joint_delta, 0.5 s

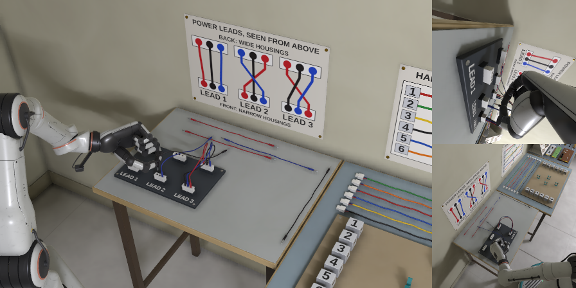R joints -48 21 121 -112 80 41, 568 174 863, 36 -85 -38, 92 39 0, 0, tips 25 55 155, 27 75 157, 10 64 89, -15 61 79, -31 59 72. Torso joints 380. Base. Camera -66 -1007 2030, 45 62 -64, 78 -62 -6

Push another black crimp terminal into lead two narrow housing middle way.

R498510497495515495500t501505497i499497499m500500500r500501500l501500500 B500500500
